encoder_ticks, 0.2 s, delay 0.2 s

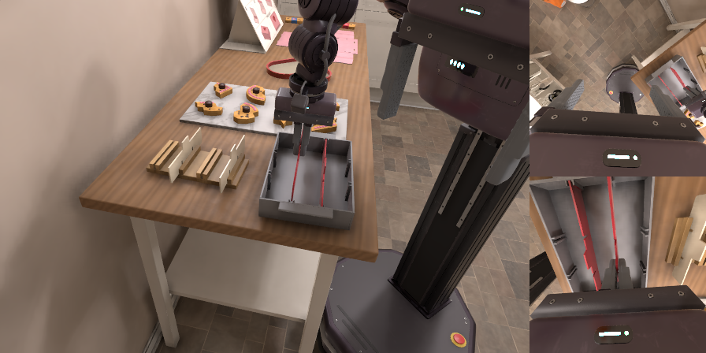R joints 119 43 -118 126 -72 12 121, 384 -164 89, 0 0 -100, 75 -67 0, 3. L joints 148 20 -128 88 -84 53 142, 489 152 330, 0 0 -100, 0 -100 0, 110. Torso joints 701. Base. Camera 777 297 493, -44 -65 -63, -85 53 4
3405,2542,701,3482,1230,2188,3426,3,3733,2279,591,3047,1095,2650,3658,110,701,0,0,2048

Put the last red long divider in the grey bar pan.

3367,2536,683,3473,1252,2145,3421,0,3733,2279,591,3047,1095,2650,3658,110,701,0,0,2048
